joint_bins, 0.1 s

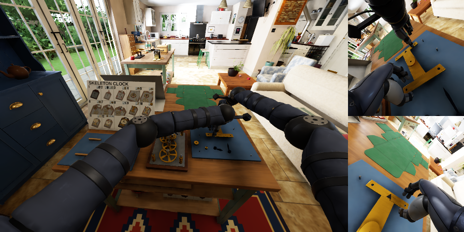R joints 92 24 -104 39 90 -47 20, 787 -264 57, 0 0 -100, 100 1 0, 34, tips 15 23 124, 23 71 126, 6 71 126, -10 40 66, -21 39 60. L joints 86 -15 -91 54 52 -76 75, 613 -179 57, 0 0 -100, -100 -1 0, 33, tips 15 -23 124, 24 -71 125, 6 -71 125, -10 -41 66, -21 -39 60. Torso joints 576. Base. Camera 137 5 510, 80 5 -60, 6 -100 0

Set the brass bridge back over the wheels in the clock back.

126 128 128 128 127 130 128 90 128 128 128 128 128 128 128 128 128 128 128 128 128 128 128 126 128 127 128 126 129 130 89 128 128 128 128 128 128 128 128 128 128 128 128 128 128 128 128 128 128 128
